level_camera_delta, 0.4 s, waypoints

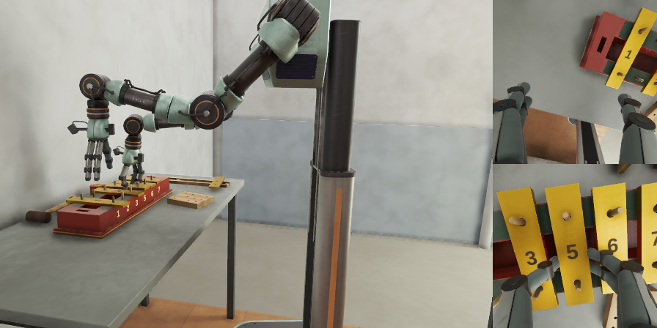R -431 373 1380, -12 99 7, 31 -3 95, 38, tips 0 -29 145, 12 25 146, -12 27 145. L -411 241 1057, 0 100 0, -4 0 100, 126, tips 0 75 145, 12 -74 147, -12 -74 147. Base. Camera 1222, 0 20 98, 100 -2 0

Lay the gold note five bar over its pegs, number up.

R499499500499500500485t500524492i500480493m500482495 L499501500 B500500500
